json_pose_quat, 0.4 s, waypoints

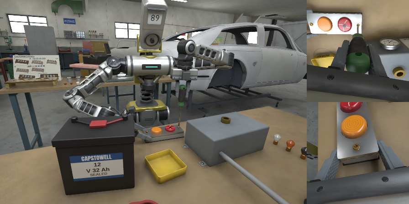R 416 -92 27, -6 84 -54, 100 7 0, 71. L 407 79 211, -1 -1 -100, 15 99 -1, 34. Base. Camera 1065 -221 426, -91 23 -34, 23 97 2
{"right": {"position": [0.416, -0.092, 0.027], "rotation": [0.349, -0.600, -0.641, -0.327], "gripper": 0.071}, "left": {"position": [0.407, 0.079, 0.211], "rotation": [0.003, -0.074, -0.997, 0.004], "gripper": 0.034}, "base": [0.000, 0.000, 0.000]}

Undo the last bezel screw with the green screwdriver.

{"right": {"position": [0.416, -0.092, 0.028], "gripper": 0.060}, "left": {"position": [0.407, 0.078, 0.207], "rotation": [0.004, -0.420, -0.908, 0.002], "gripper": 0.001}}
